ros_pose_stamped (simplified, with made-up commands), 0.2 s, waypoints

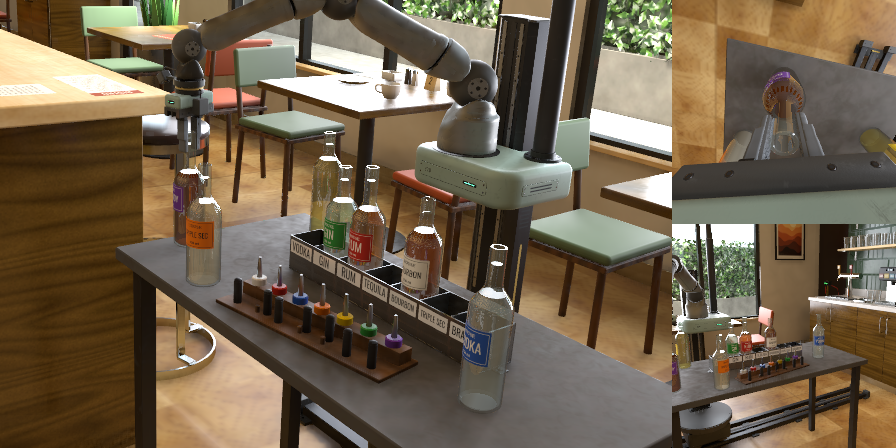R 647 -290 243, -1 1 -100, -96 -29 1, 27. Base. Camera 1636 1458 749, -60 -73 -32, -78 62 6
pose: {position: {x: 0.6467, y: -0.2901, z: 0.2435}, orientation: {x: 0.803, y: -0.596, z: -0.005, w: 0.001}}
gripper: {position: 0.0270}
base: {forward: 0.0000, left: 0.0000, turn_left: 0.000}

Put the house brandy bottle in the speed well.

pose: {position: {x: 0.6465, y: -0.2858, z: 0.2865}, orientation: {x: 0.803, y: -0.596, z: -0.001, w: 0.000}}
gripper: {position: 0.0004}
base: {forward: 0.0000, left: 0.0003, turn_left: 0.000}
